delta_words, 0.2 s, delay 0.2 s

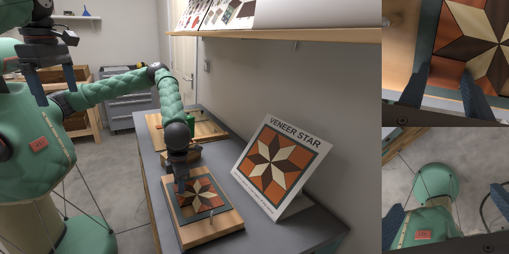R -344 143 470, 0 100 0, -2 0 -100, 110. L -42 497 502, 0 100 0, 34 0 -94, 40. Camera 553, 0 45 89, 100 0 0

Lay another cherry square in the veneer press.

R right 0 tipaway 0 L right 0 open 13
